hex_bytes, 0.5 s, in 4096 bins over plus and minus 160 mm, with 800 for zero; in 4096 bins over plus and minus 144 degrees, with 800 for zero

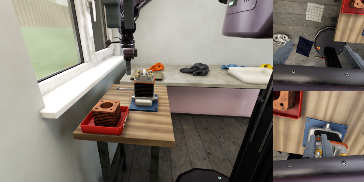R -45 191 681, -1 100 0, -15 0 99, 12. L -25 -16 291, 0 100 0, 14 0 99, 110. Base. Camera 383, -1 40 92, 100 2 0

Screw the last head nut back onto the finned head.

63B7AD6F58008004FCFFD800800800800800800000800800800
